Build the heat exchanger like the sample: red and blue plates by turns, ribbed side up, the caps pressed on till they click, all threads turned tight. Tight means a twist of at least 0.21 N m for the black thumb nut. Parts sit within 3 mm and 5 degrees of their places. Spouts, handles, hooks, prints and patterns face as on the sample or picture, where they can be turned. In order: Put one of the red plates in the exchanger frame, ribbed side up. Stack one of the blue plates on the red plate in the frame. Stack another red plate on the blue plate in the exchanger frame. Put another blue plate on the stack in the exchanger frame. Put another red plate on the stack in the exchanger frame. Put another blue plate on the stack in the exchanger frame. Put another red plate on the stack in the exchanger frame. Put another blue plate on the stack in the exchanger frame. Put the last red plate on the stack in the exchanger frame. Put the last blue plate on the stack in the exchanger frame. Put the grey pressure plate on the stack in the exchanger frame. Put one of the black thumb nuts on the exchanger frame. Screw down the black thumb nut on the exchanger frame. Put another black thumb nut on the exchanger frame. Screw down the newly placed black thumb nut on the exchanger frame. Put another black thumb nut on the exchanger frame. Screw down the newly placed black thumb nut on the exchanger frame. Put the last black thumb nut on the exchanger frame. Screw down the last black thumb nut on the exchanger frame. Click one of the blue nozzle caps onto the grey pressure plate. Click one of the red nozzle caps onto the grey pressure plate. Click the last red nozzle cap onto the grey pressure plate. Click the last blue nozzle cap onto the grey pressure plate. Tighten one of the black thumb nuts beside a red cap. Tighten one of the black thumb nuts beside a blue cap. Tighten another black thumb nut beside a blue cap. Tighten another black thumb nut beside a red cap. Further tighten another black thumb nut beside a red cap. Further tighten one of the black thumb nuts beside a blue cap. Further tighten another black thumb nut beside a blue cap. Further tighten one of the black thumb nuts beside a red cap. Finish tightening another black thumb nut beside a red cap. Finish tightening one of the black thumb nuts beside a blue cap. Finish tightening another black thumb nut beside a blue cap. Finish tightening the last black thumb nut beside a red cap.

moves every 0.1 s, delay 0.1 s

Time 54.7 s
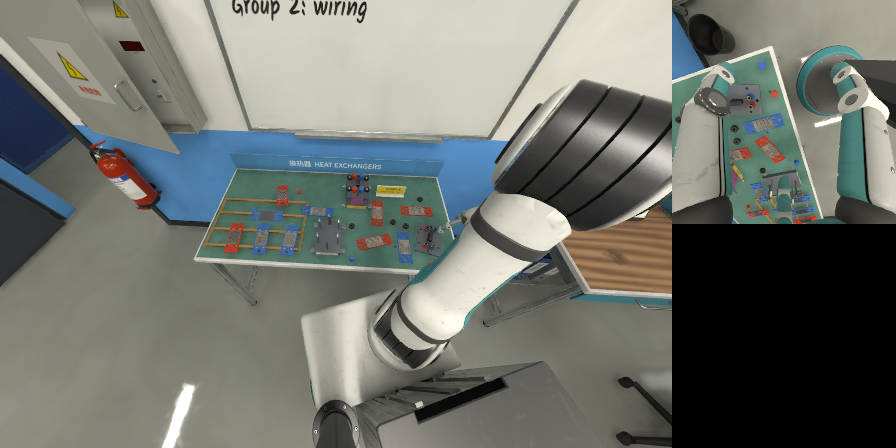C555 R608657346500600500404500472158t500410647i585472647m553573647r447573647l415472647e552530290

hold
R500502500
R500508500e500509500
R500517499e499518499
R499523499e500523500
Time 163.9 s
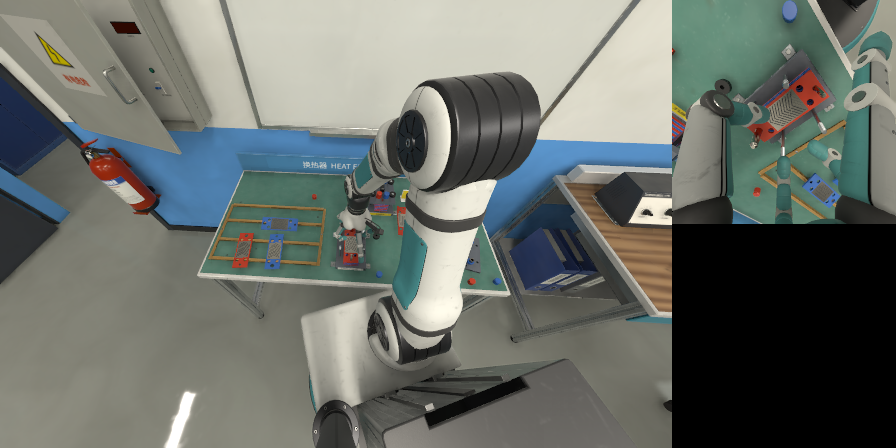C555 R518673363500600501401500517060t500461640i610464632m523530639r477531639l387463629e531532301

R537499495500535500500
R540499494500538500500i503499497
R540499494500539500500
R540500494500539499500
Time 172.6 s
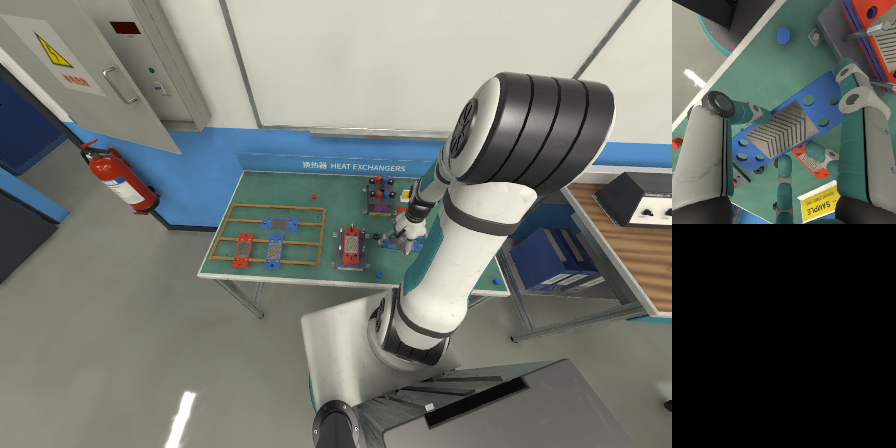C555 R560676357501600500508500600054t500464638i589471645m519528637r481529638l411471645e544531299

R462499505500461501500
R462499505500461501500
R462499505500462501500
R462500505501462501500
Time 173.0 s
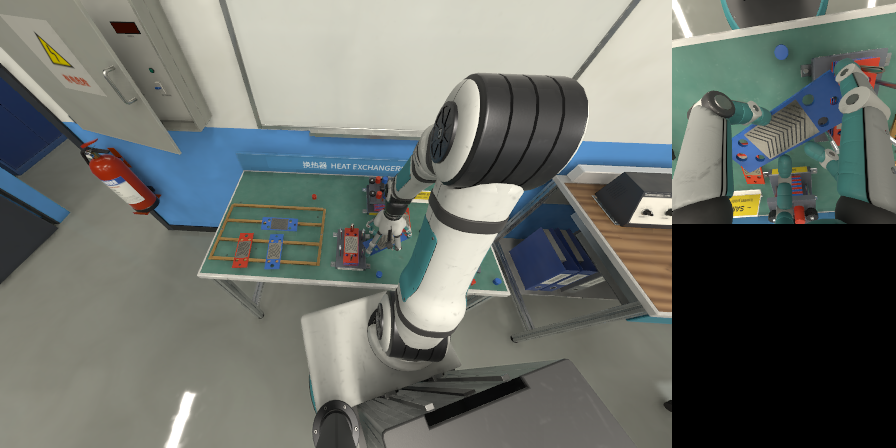C555 R543676359501600499451501587054t500464638i589471645m519528637r481529638l411471645e539531300

R463500506501462501500t500516491m500488496r501489497
R463499505500462501500
R464499504500463501500
R469499504500468501500r500489496
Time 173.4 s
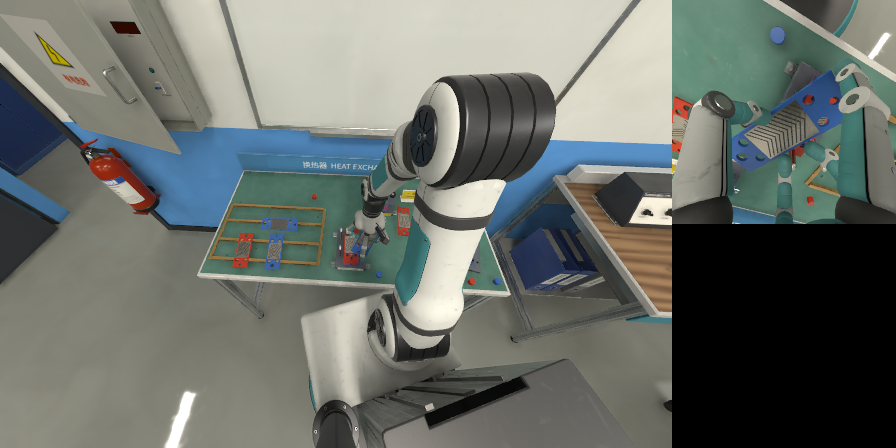C555 R527676362500600500411500546054t500464638i589471645m519528637r481528638l411471645e534532301

R475499504500474500500
R485500502500484500500
R493501500500492501500
hold
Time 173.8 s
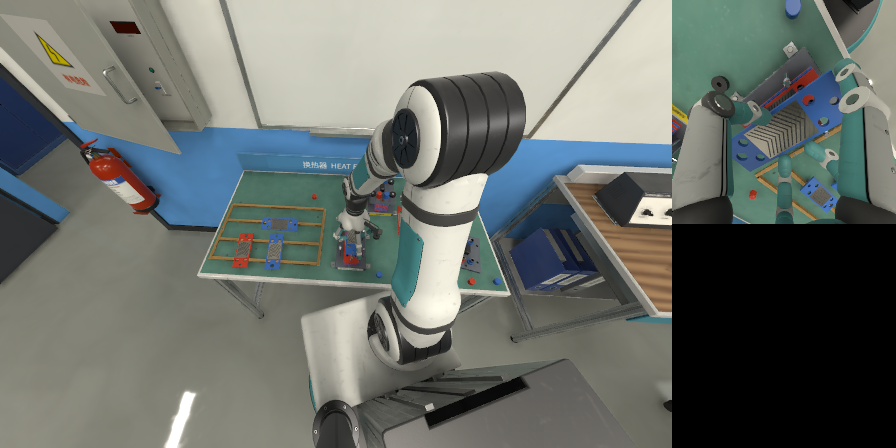C555 R515676363501600500400501509054t500464638i589471645m519528637r481528638l411471645e530533303

Rm501488496r499488496
hold
hold
hold
hold
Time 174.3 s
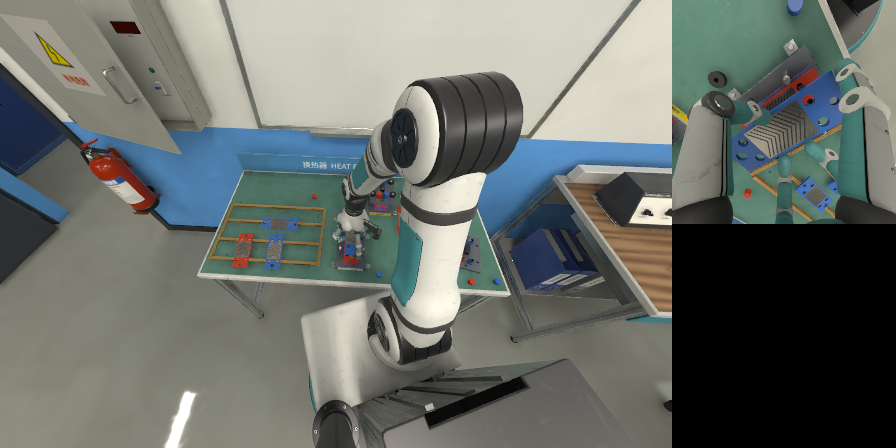C555 R515677363500600500400500506054t500464638i589471645m519528637r481528638l411471645e530533303

R502500499m502488496r498488496
hold
hold
hold
R500500500
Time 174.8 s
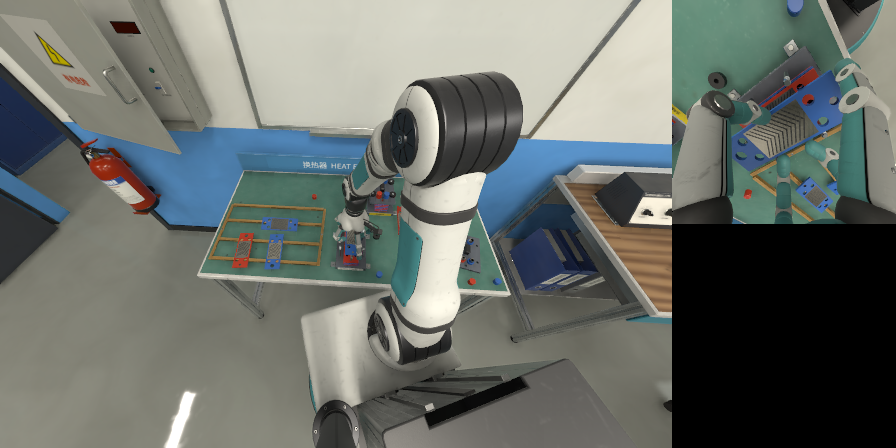C555 R515677363500600500400500507054t500463638i589471645m520528637r479528639l411471645e530533304

R499501500
R499503500
R500504500
R501505499
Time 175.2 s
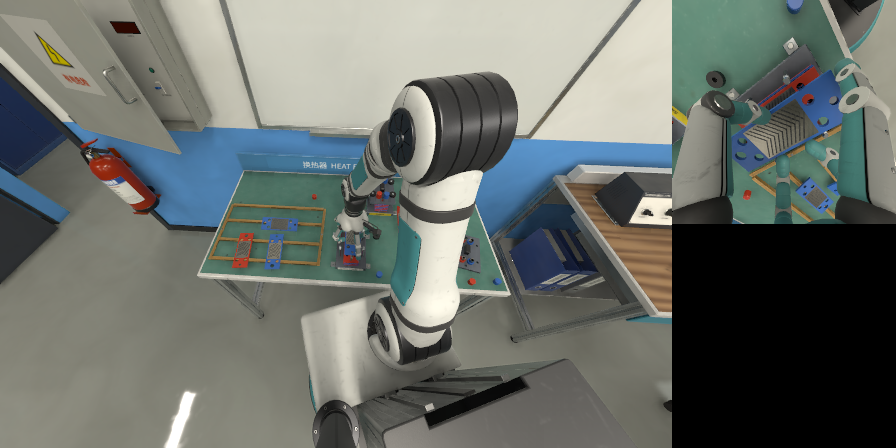C555 R514678364500600500400500507055t500463639i589471645m521527637r479527639l411471645e529533305

R502506499t500517489r501490496
R501506499
R501506500
R501506499
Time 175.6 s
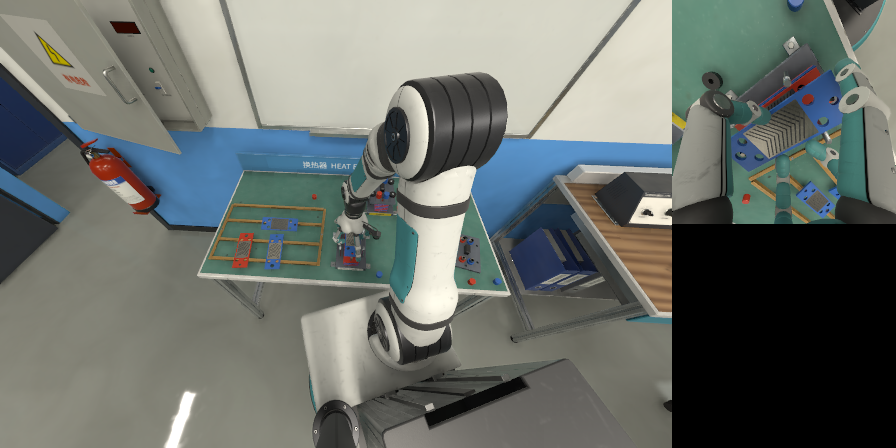C555 R514681364500600500400500507055t500463638i589471645m521527637r479527639l411471645e529534307

R501507499
R501512499
R501516500
R502520500
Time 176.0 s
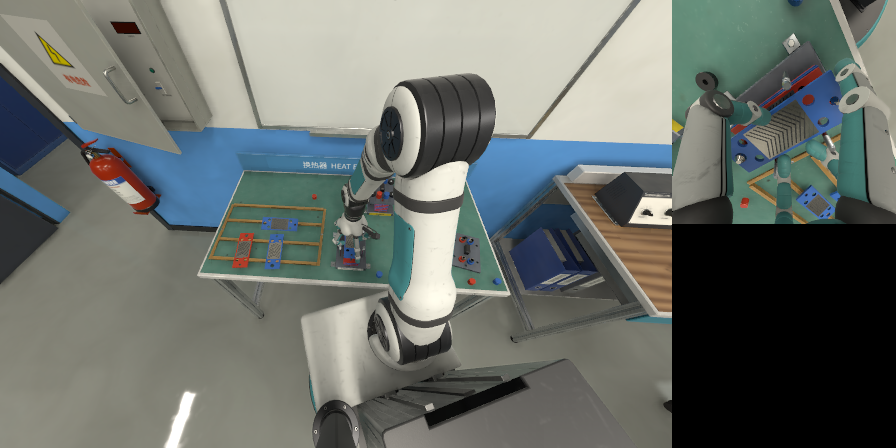C555 R514685364499600500400499507055t500463637i589471645m521528637r480528638l411471645e528536310

R502519500
R502513499
R502506499
R502502499
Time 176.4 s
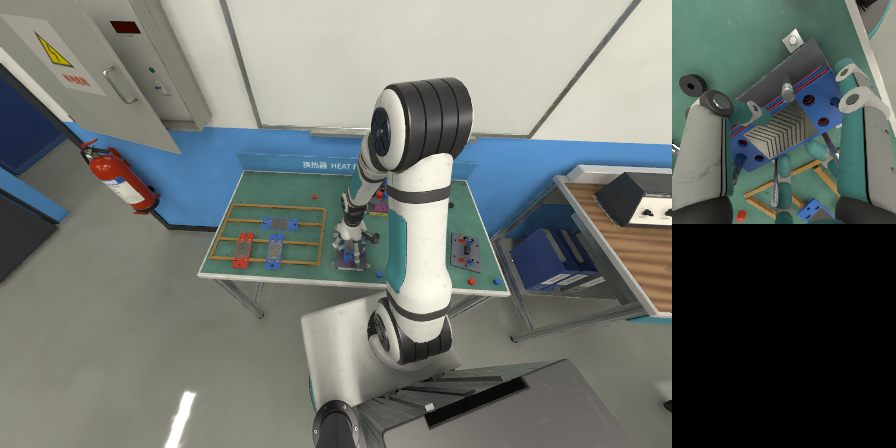C555 R514692363500600500400500506055t500463637i589471645m521528637r480528638l411471645e527539316

Rt500513494m498492497r501493498
Rt500504498m500497499r500497499
Rt500500501m500500501r500500501
Rt500499501m501500501r499500501
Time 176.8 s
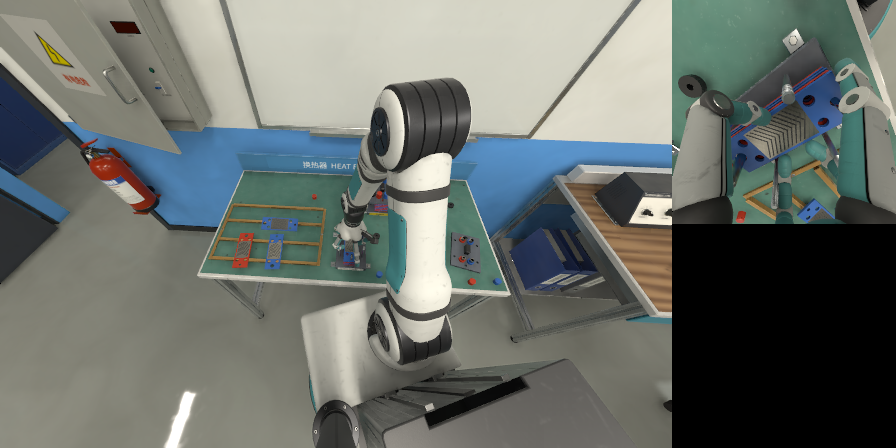C555 R514692363500600500400500506055t500464637i589471645m521529637r481529638l411471645e527539317

Rt500498502m501501502r498501502
Rt500499501m502501502r498501502
Rt500498502i502500499m503502503r497501503l498499499
Rm503501503r497501503
Rm503501503
Rr497500502
Rt500499501r497499501
hold
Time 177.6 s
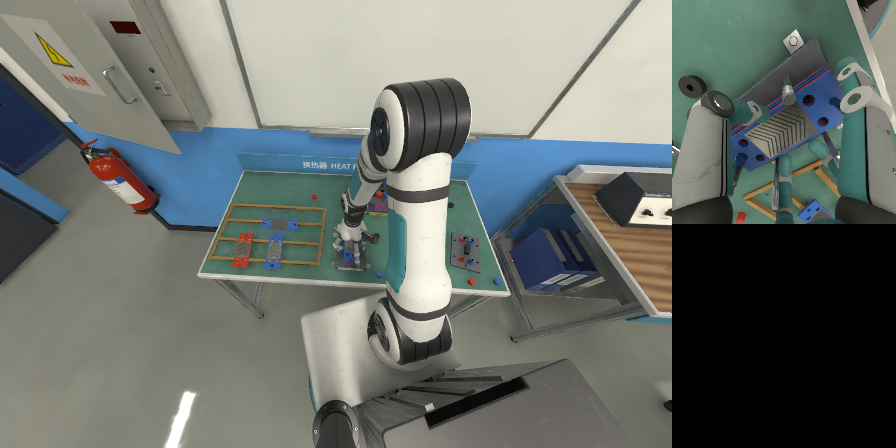C555 R515692363500600500400500507063t500461641i591471644m523533643r478533643l409470644e527540317

Rt500499501m502498500r498498500
hold
Rr498497499
R501498500m501498499
R501493500m501497499
R502484499
R502468499
R503458500501501500500t500502498i522492485m500499498r498499498l478493485
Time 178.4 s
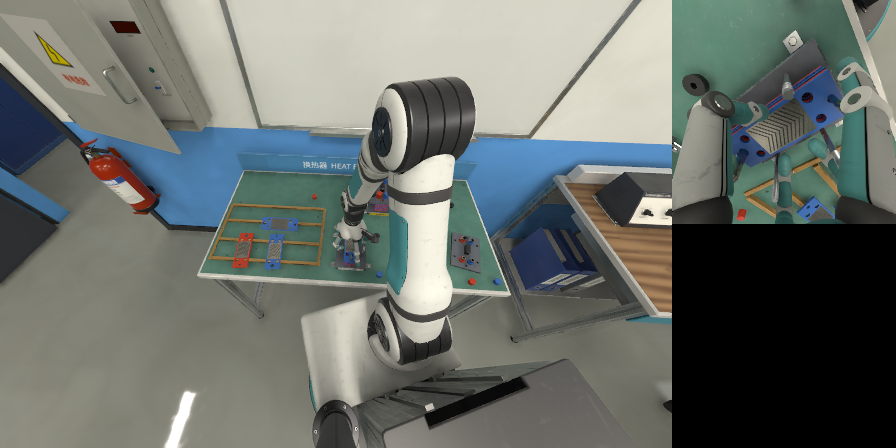C555 R515689363500600500400500506062t500460642i591471644m523531642r478531643l409470644e527538314

R508465505501503500500t500503499m500499500r499500500
R516479511501505501500t500506498i514495490m497498499r502498499l485495490
R531491523502509501500t500501500i507498494m499501499r500501499l493498495
R544497533504514500500t500499500
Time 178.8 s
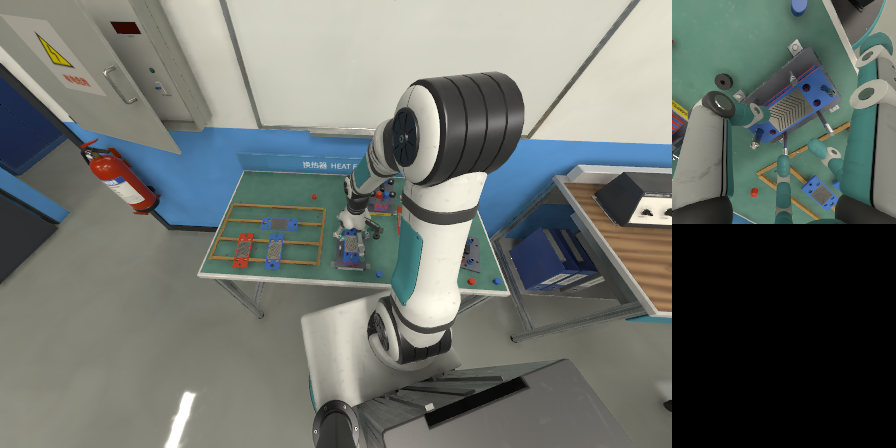C555 R518676366500600501401500510059t500463640i610464632m523530642r477531642l390464632e531533304

R551500539504517500500r499501499
R554500541505518500500
R555499541505518500500l498499498
R555499541505517499500
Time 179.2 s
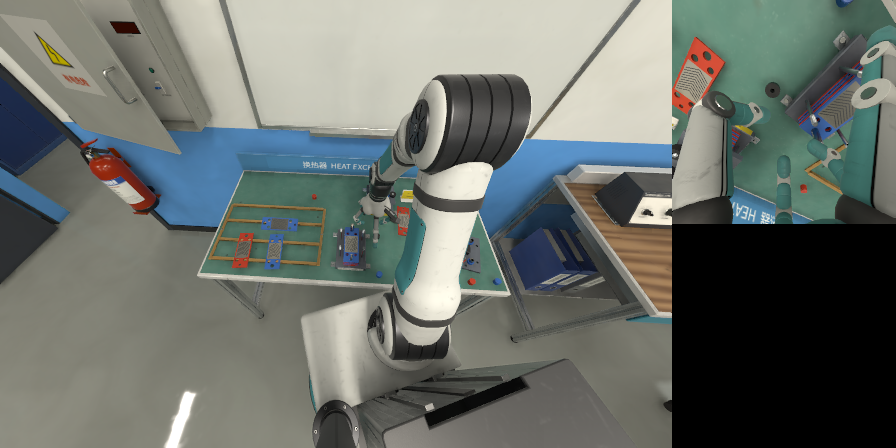C555 R538675382500600507406497533060t500462640i613464629m522531640r477531641l389464631e538536311

R555499541506518498500
R554500541506518498500l500500499
R554499541505518498500
R554499541505518497500
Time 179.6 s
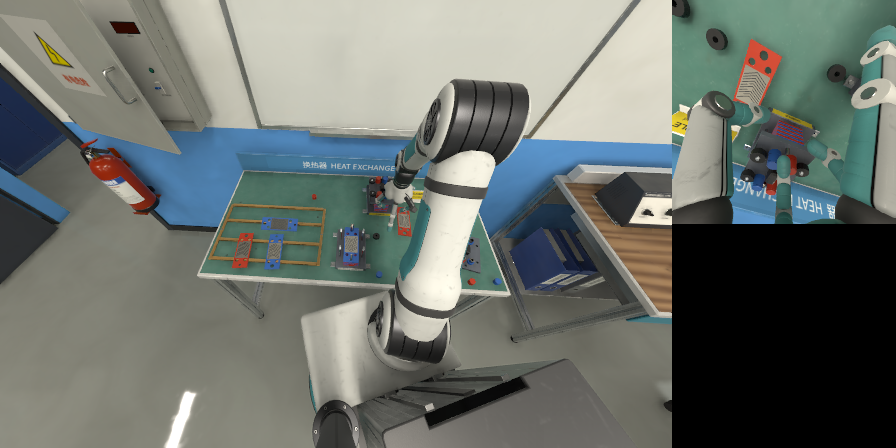C555 R561675400503599514418495557060t500462640i613464629m522531640r477531641l387463629e546541320

R554499541505518497500
R553500541505517497500l500500501
R552500540505517497500
R548501538505516497500l500500501
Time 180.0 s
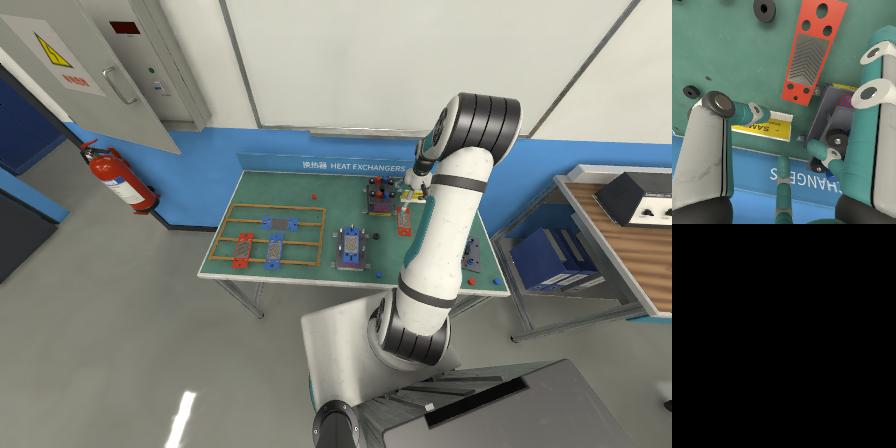C555 R585675418511598518435493576060t500462640i613464629m522531640r477531641l387463629e555551330

R538507530504513497500
R527516521502509497500
R514528511501505498500l499500499
R504536504501502499500
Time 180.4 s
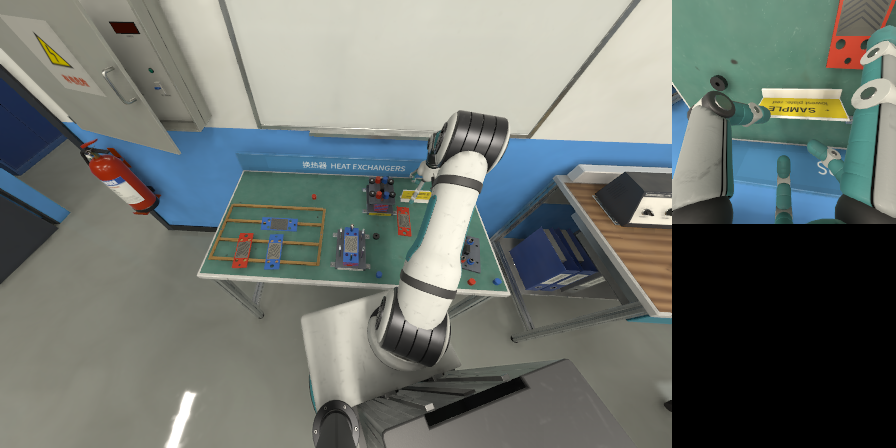C555 R602679431518597519451492587060t500462640i613464629m522531640r477531641l388464630e561563339

R500530500
R499518500
R499507499
hold
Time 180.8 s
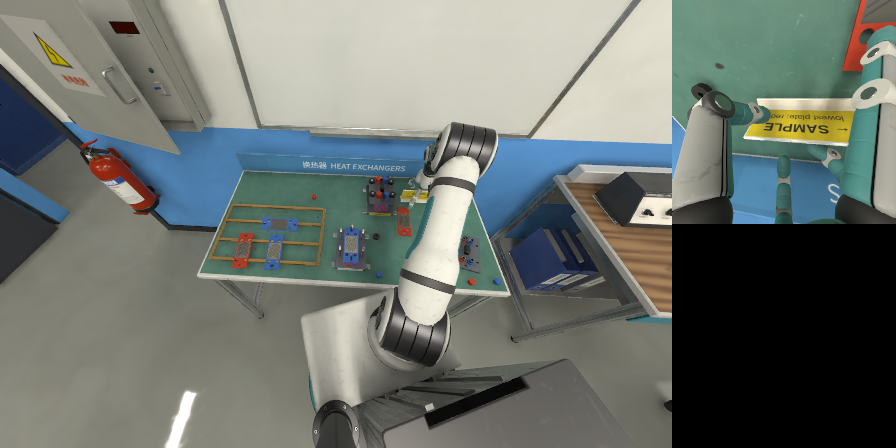C555 R603692433519596519452492587060t500462640i613464629m522531640r477531641l389464631e563570344

hold
hold
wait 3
R498498499
hold
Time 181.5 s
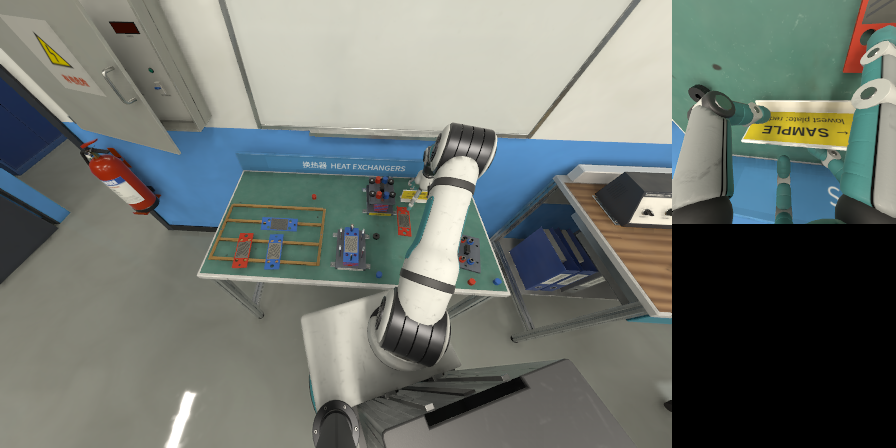C555 R603692433519596520452492587060t500462640i613464629m522531640r477531641l389464631e563570344

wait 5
R500499499
hold
R500502500
R500508501
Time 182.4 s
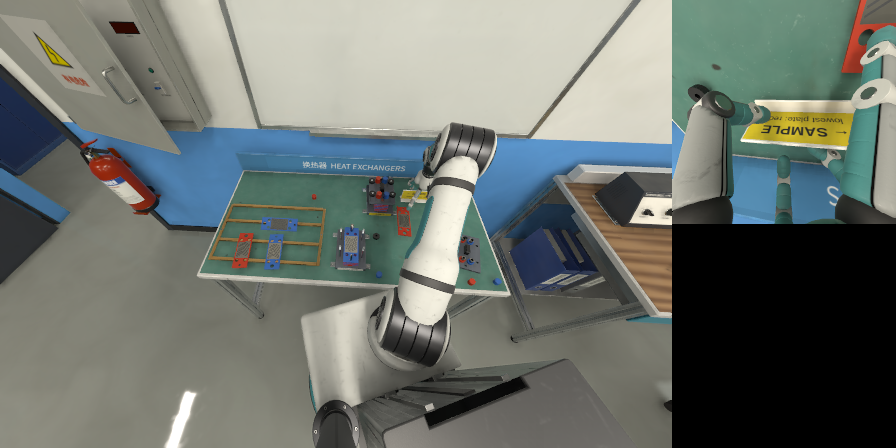C555 R603692433519596520452492587060t500462640i613464629m522531640r477531641l389464631e563570344

R500512500
R500512499501500500500
R500508499
R500505499
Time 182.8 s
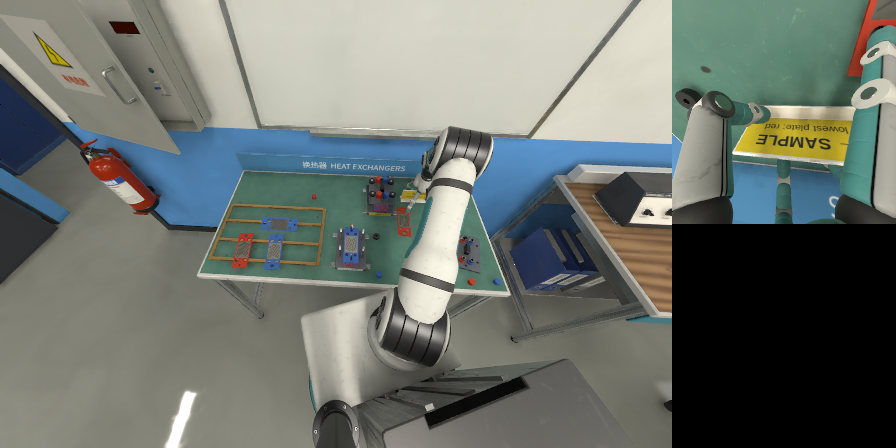C555 R603698433519596520452491587060t500462640i613464629m522531640r477531641l389464631e564573346

R500503499
R500502499
Ri499500500
R502500499i499500501
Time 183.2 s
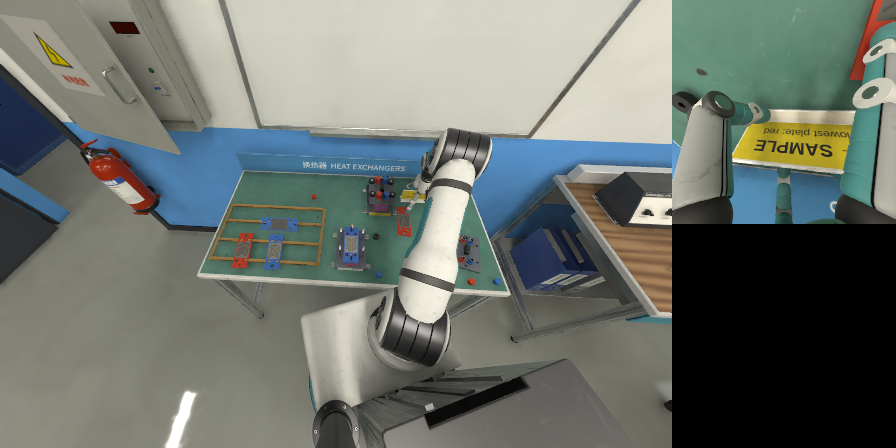C555 R603699433518596520452491587060t500462640i614463628m522531640r477531641l389464631e564574346

R507500499i498501502
R513500499
R517499498i497501503
R519499498i497501503
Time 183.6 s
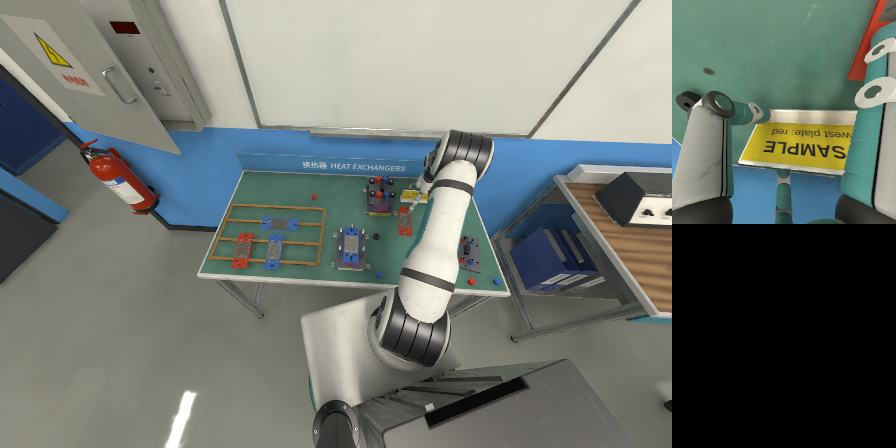C555 R607699433518596520452491587060t500462640i615463628m522531640r477531641l389464631e565575346

R516499499i497500503
R510499499i496500503
R505498499i497500503
R502495499i497500502
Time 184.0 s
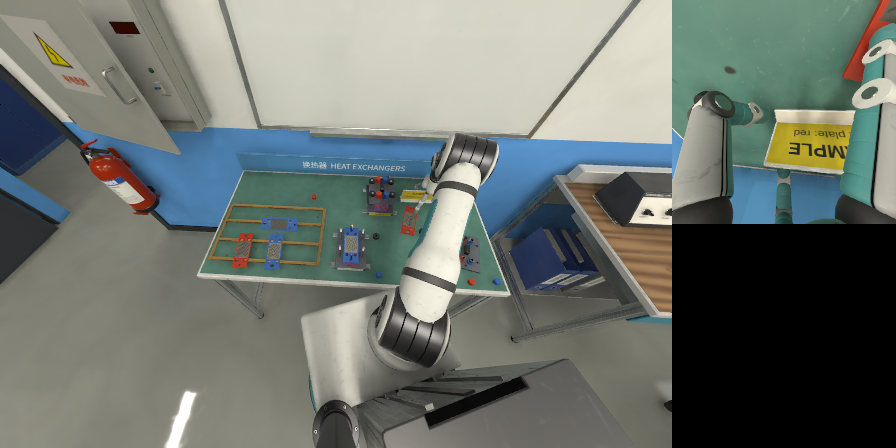C555 R613699433518596520452491587060t500462640i613463628m522531640r477531641l389464631e569577346

R500491499i497501502
R499485499i499500501
R499485499i502500499
R499491499
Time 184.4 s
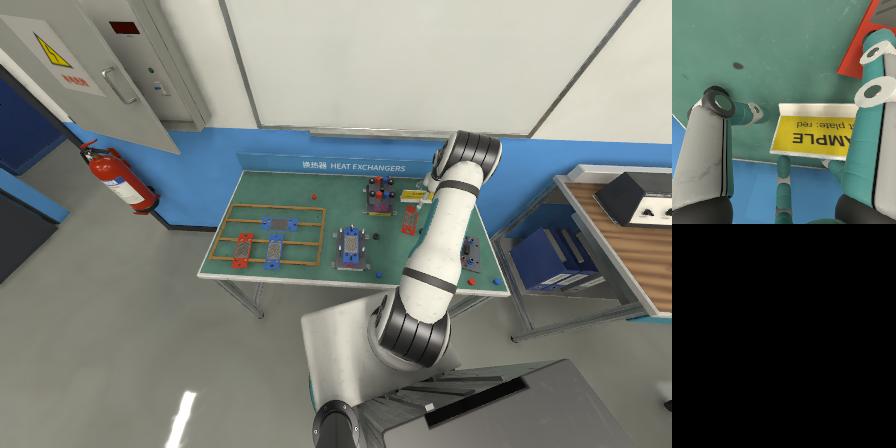C555 R613695433519596520452491587060t500462640i611463630m522531640r477531641l389464631e568575345

Ri501500499
hold
hold
R500491499i502499498
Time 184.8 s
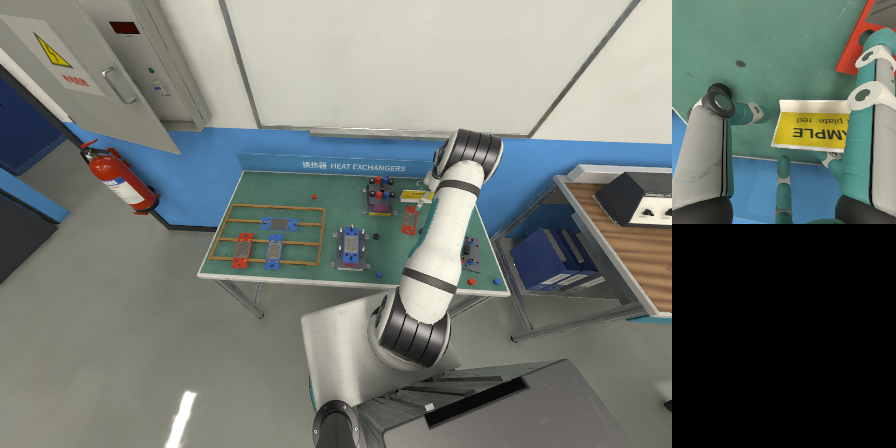C555 R613694433519596520452491587060t500462640i611464631m522531640r477531641l389464631e568574344

R500483499
R499480499
R498481498i501500499
R493488492499496501500
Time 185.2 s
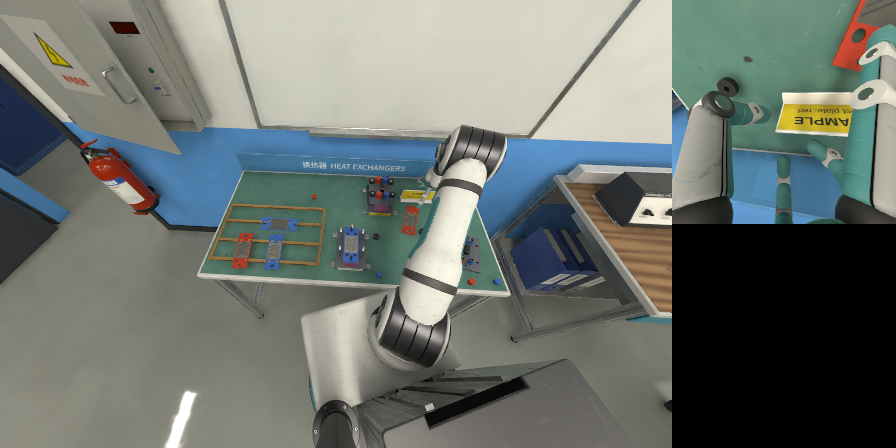C555 R613687433519596520452491587060t500462640i613463629m522531640r477531641l389464631e567571343

R486495485497490502500
R475498472494481504500
R465498462491473506500
R459498456489469506500i502499498
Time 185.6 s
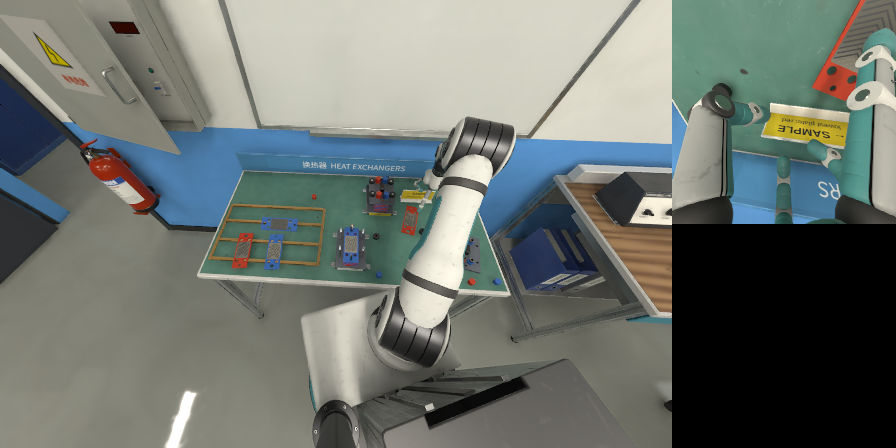C555 R605685424511598517435494576060t500462640i611464631m522531640r477531641l389464631e566565339

R458499456489469505500
R462501461490473503500
R469505468491478502500i501500499
R480515479494485501500
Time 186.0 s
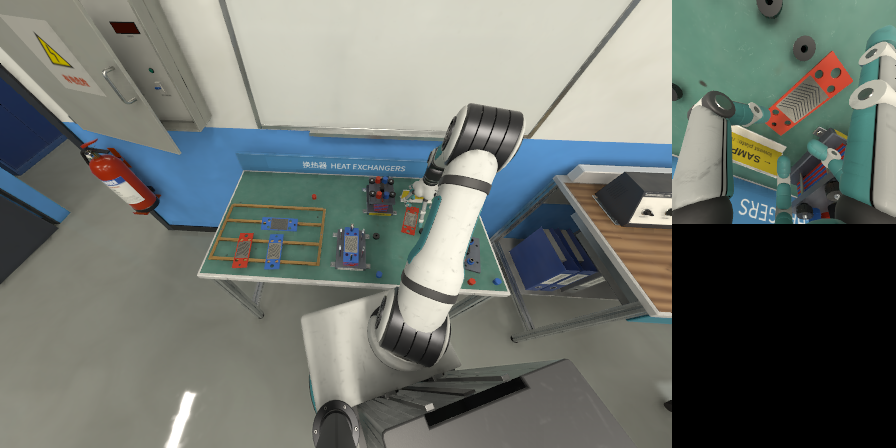C555 R588686407501600504410499543060t500462640i613463629m522531640r477531641l389464631e561556333

R491525489497492501500
R497524496
R499517499499500500500
R500507499i502499498
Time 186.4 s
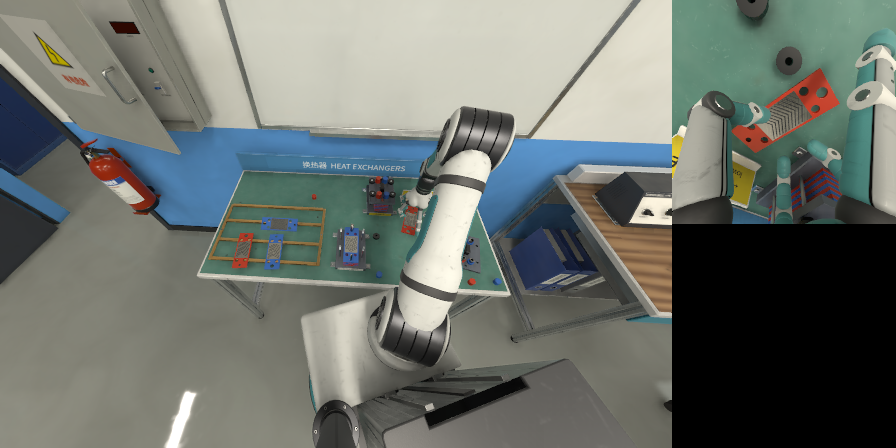C555 R584695402499600500406499533060t500462640i611464631m522531640r477531641l389464631e560558336

R500501499
hold
Ri501500499
hold
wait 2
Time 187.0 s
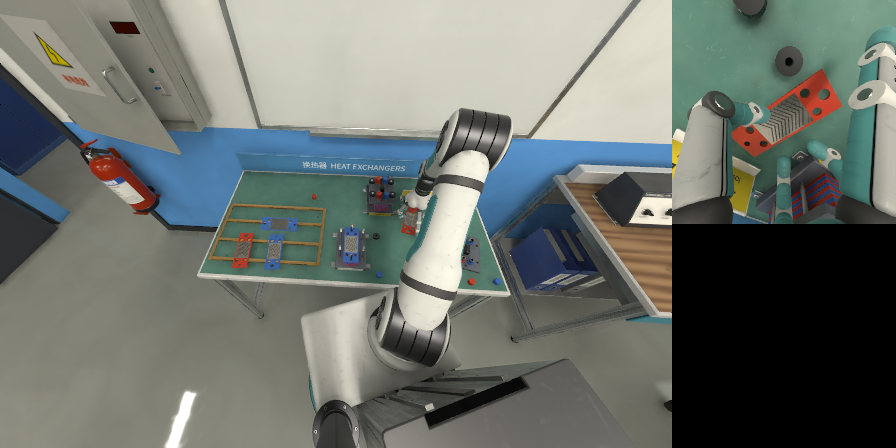C555 R584696402500600500406500533060t500462640i612464630m522531640r477531641l389464631e560559337

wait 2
R500506499i502499498
R500513499501500500500
R500515499
R500512499
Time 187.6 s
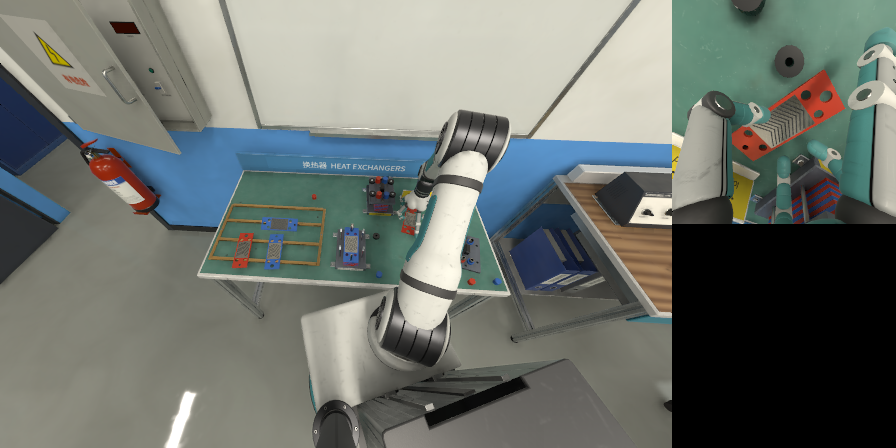C555 R584699402500600500406500533060t500462640i612464630m522531640r477531641l389464631e561561338

R499508498
R499505498
R500504499
R500503499
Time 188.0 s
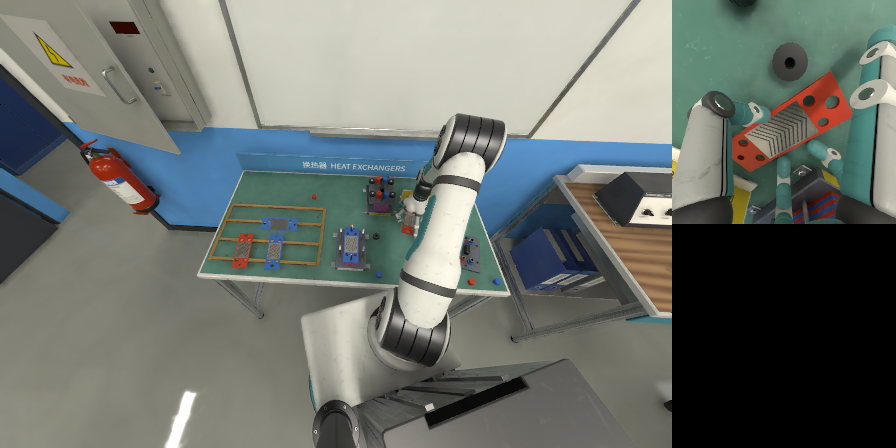C555 R584704402500600500406500533060t500462640i613463629m522531640r477531641l389464631e561563340

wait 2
Rt500502499m499498499r501498499
Rt500505498i498501502m498496499r503496499l501500500
R500502499i497501503l501500501
Ri496501503m498497499r502497499l502500501
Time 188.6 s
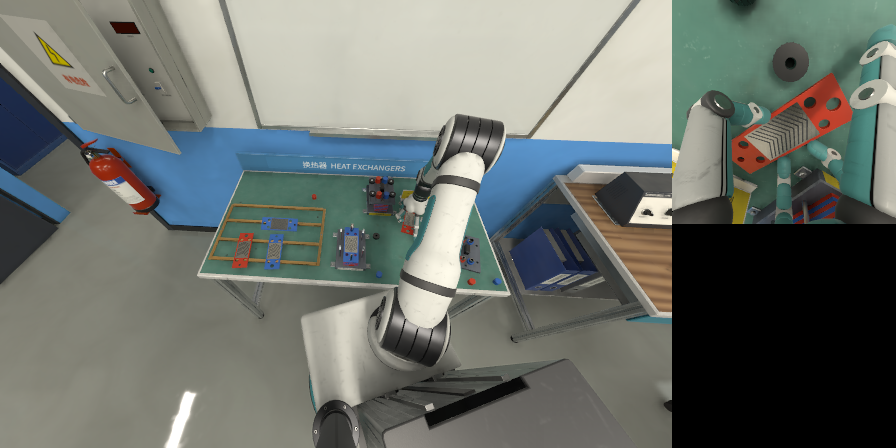C555 R584704403500600500406500533059t500463639i613463629m522530640r478531640l389464631e561564340

Ri497501503
hold
Ri497501503l503501503
R499500498i499501501
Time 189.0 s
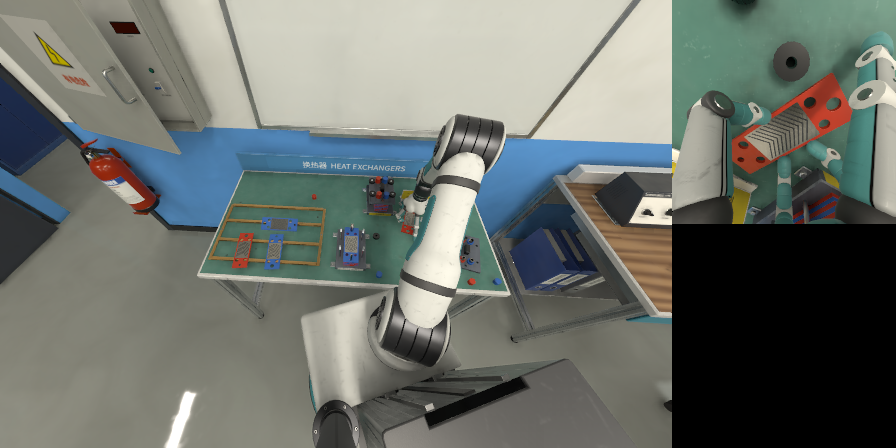C555 R584704403500600500406500533058t500463639i609464632m521530640r479530640l392464633e562564340

R499499498
R500498499r501497499l499500500
R500497499
R500494499t500503498m498497498r502497498
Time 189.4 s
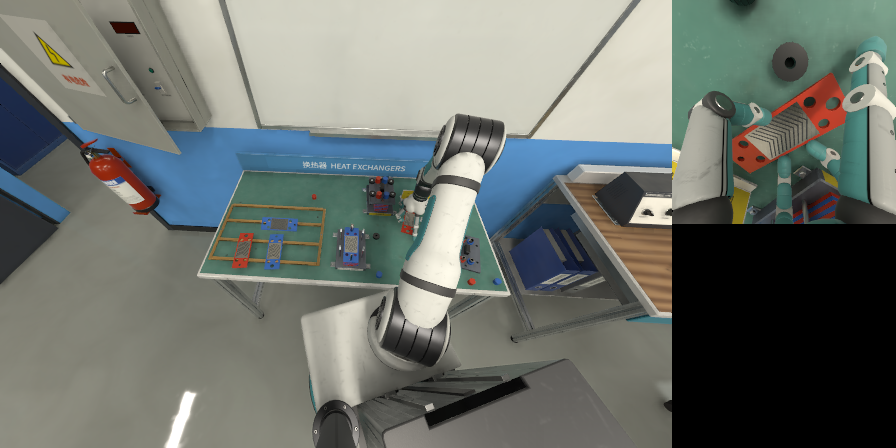C555 R584704402500600500406500533056t500465638i607466635m521530639r479530640l394465635e561563340

R500490499t500504498i501499499m498497498l499500499
R500486499i500499500m498497498r502497498
R500485499t500506497m498496498r502496498l500501500
R500489499t500507496i499500500m498495498r502495498
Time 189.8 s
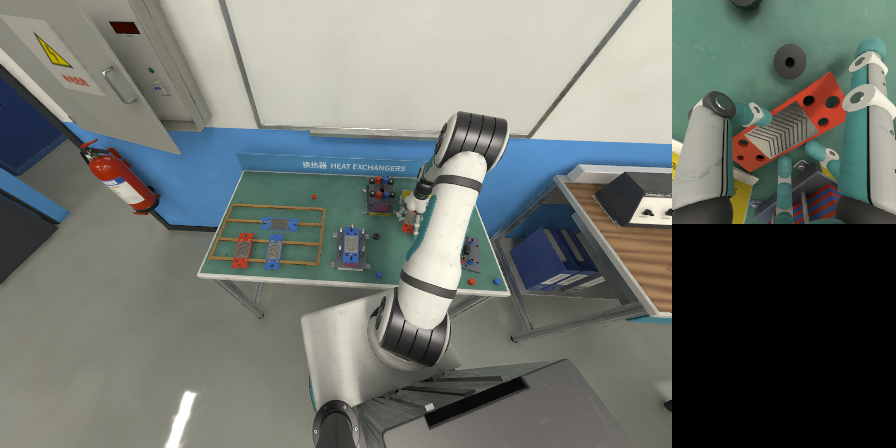C555 R584700402500600500406500533055t500465638i607465635m520529639r480529639l395466636e561561338

Rt500508496i499501501l499500499
Ri499501501m498494497r502494497l499499499
Rt500509495i496502503m498493497r503493497l499499499
R499498499t500510495i497501502l499499499
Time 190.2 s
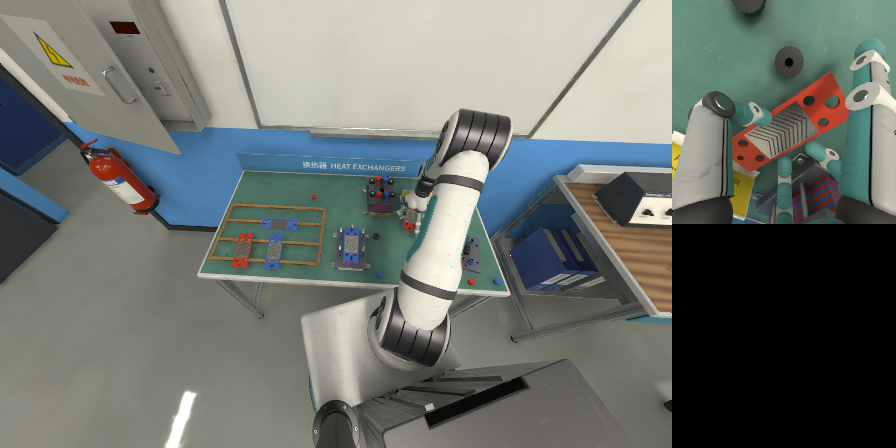C555 R584698402500600500406500533055t500465638i606466635m520529638r480529639l397467638e561560337

R497493498500503500500t500511494m497492497r503492497l499500499
R494484496500508500500i496501502m497492496
R486469490500517500500t500513493i495501503m497491496r503491496l499500499
R477457485500527500500i494502504m496490496r504490496l499499499
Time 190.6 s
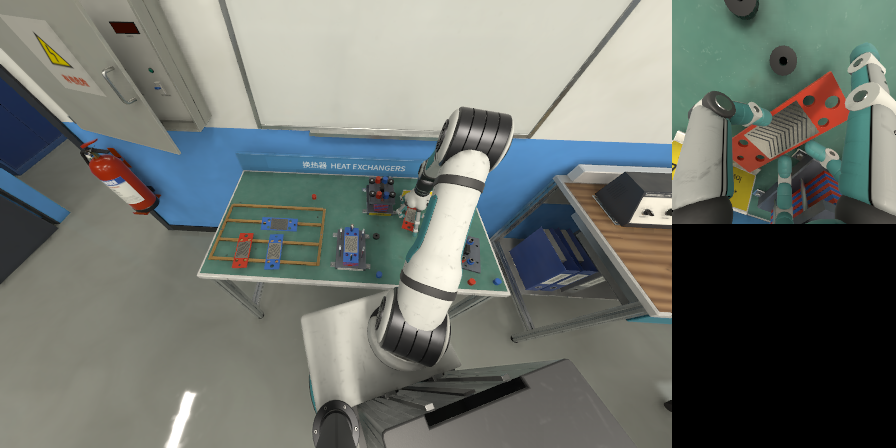C555 R583695402500600500408500539054t500465638i602467638m520529638r480529638l400468640e559558336

R472457482500534500500t500514492i493502504l499499499
R469465481499537500500
R468480481499539500500
R468492481500539500500i496501502m496489495r504489495
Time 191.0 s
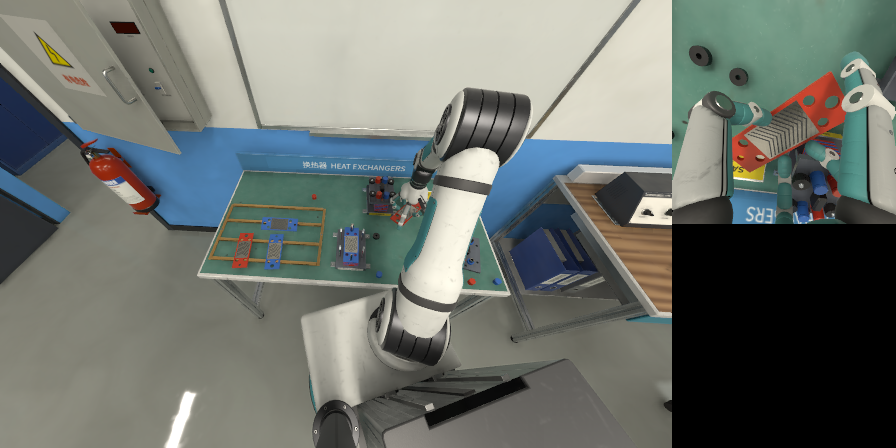C555 R572678395500600500436500576054t500465638i594469643m520529638r480529639l402468641e552545324

R469498481500539501500
R469499481500539501500
R469499481500539501500i498501501m497489495r503489495l498500498
R468499481500539501500
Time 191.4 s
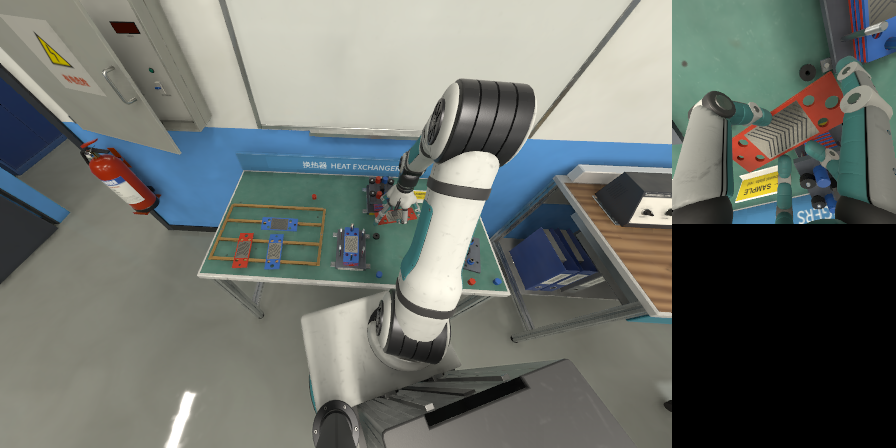C555 R558676387500600500489500599054t500465638i591470644m520529638r480529638l403468642e545540318

R469499480500539501500
R469499480499539500500
R469499481499539500500
R469500481500539501500
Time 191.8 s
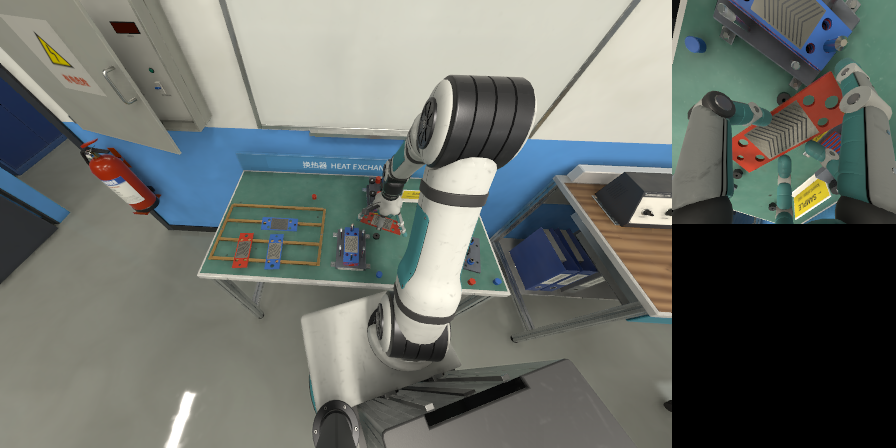C555 R544676379500600500546500589054t500464638i590471645m520529638r480529638l405469643e540536312

R469499481500539501500
R469499481500539501500
R469499481500539500500
R470499481500538500500
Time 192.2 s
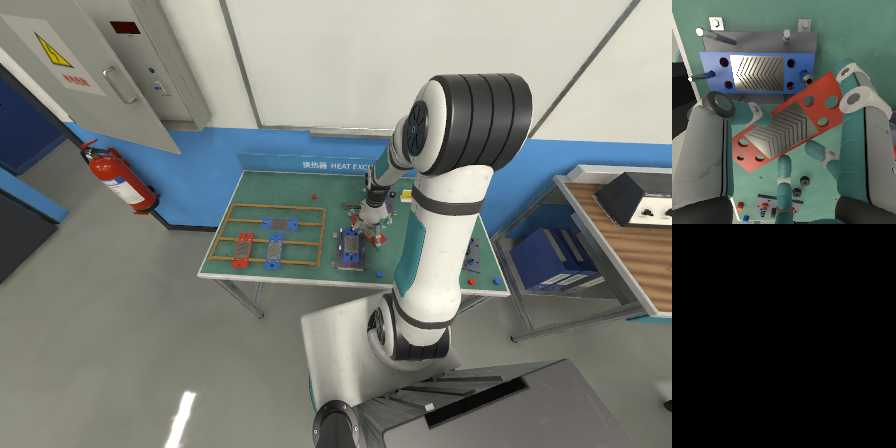C555 R530676371500600500587500549054t500464638i590471645m520529638r480529638l405469643e535534307

R475499484500533501500t500515492m498489496r502489496
R480499487500526501500
R488499491500517501500
R494500495500509501500
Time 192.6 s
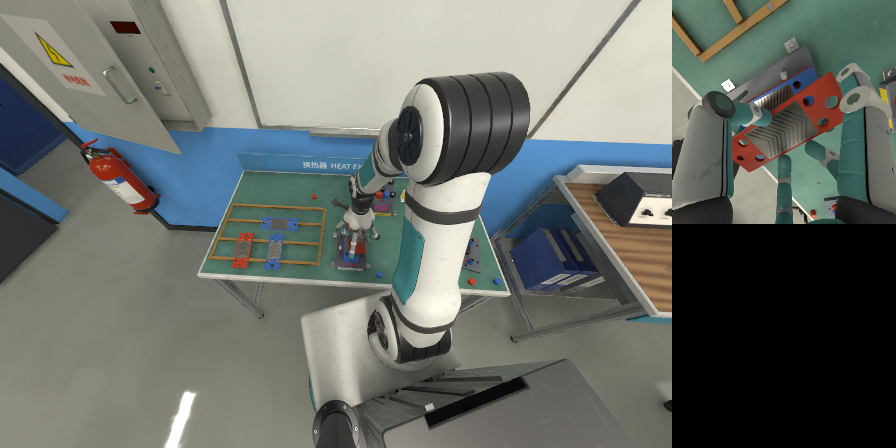C555 R519676364500600500600500502054t500464638i590471645m520529638r480529638l405469643e531533303

hold
hold
hold
Rm499488496r501488496
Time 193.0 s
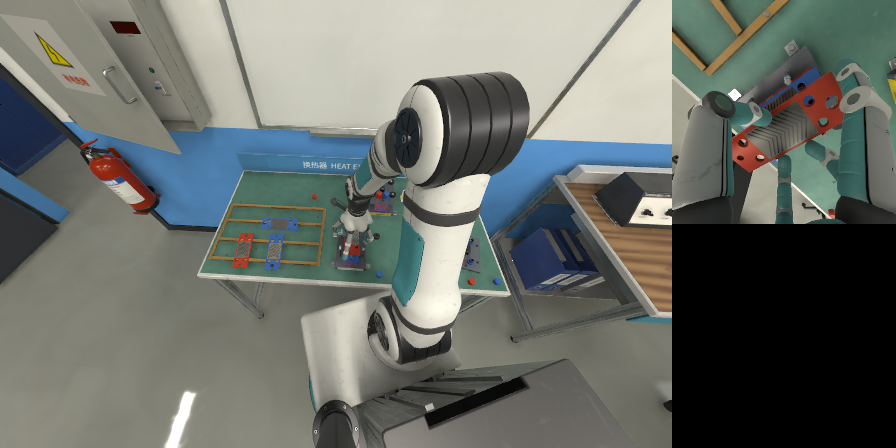C555 R517677363500600500600500494054t500464638i590471645m520529638r480529638l405469643e531533303

hold
R502500499
hold
R502499500
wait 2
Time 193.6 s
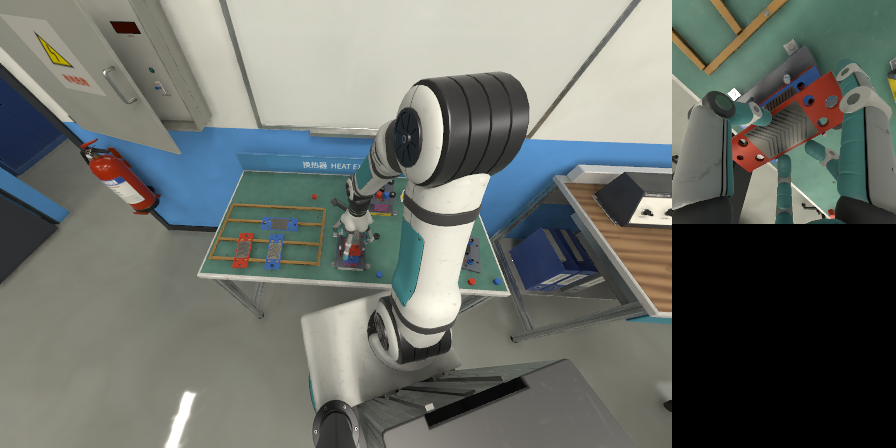C555 R518677363500600500600500494054t500464638i590471645m520529638r480529639l405469643e531533303

R501503499500500499500
R501506498
R500507499t500516491m500488496r500488496
R501506499
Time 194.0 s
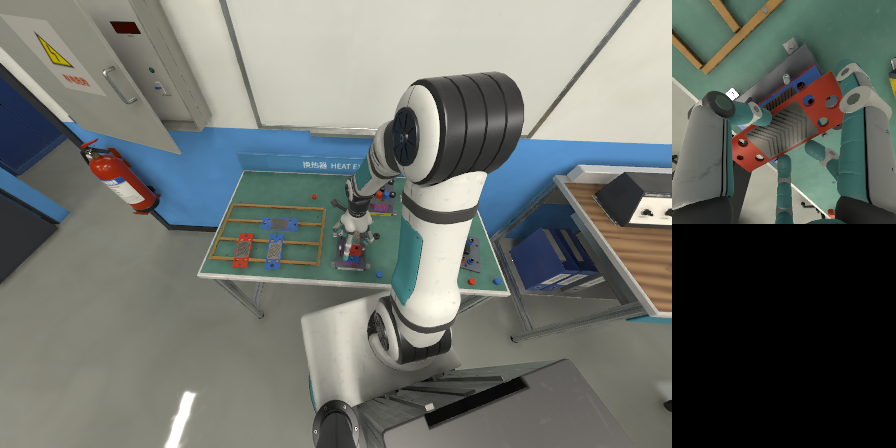C555 R518679363500600500600500494054t500464638i590471645m520529638r480529639l405469643e530534305

R501506499
R501506499
R501506500
R501507499
